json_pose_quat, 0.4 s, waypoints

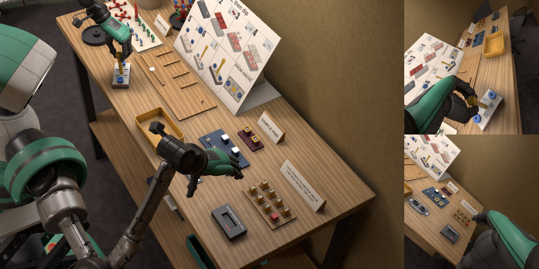R 365 -471 262, 0 0 -100, 100 0 0, 96, tips 15 -12 123, 21 106 124, 4 106 125, -13 107 122, -28 104 102. L 522 220 100, -1 1 -100, -50 87 2, 9, tips 15 -33 124, 24 -59 125, 6 -54 125, -10 -40 62, -21 -40 57. Base. Camera -129 -1064 1292, 41 52 -75, 79 -61 1
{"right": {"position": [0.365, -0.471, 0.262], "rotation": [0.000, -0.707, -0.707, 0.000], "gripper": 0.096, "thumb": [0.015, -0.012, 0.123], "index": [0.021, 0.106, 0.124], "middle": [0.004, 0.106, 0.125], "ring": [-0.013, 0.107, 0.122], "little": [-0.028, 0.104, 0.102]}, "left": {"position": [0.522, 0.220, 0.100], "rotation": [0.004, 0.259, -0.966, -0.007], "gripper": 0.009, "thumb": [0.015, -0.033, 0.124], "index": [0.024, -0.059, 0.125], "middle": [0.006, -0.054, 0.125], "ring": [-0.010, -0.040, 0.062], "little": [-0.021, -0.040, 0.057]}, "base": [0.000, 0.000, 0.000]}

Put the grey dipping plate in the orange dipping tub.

{"right": {"position": [0.365, -0.472, 0.262]}, "left": {"position": [0.522, 0.204, 0.130], "rotation": [0.003, 0.272, -0.962, -0.007], "gripper": 0.000, "thumb": [0.017, -0.049, 0.119], "index": [0.022, -0.048, 0.121], "middle": [0.005, -0.049, 0.122], "ring": [-0.010, -0.040, 0.059], "little": [-0.021, -0.040, 0.053]}}
